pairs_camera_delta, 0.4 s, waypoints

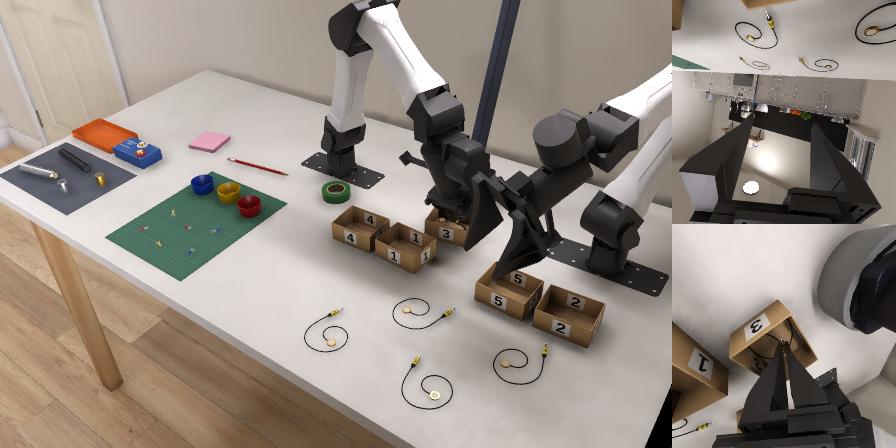R 225 -15 1230, 42 68 60, 66 -68 30, 6. L 225 53 963, -79 61 3, 38 53 -76, 75. Camera 773, -7 -80 -60

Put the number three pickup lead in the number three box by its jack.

R: position x=+2 y=+13 z=+5 rotation rx=-3.3 ry=-8.5 rz=-4.3 grip=-6 | L: position x=+0 y=+0 z=+0
